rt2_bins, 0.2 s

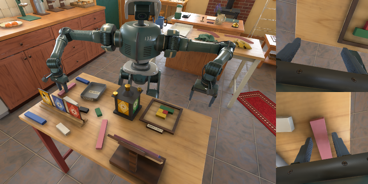R 314 -486 826, 0 0 -100, -26 -97 0, 46. L 378 400 940, 0 0 -100, -30 -95 0, 96. Base. Camera 1040 135 1510, -76 -10 -64, -16 99 3

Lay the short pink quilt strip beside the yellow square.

0 128 128 127 128 128 128 241 128 128 128 128 128 128 32 128 128 128
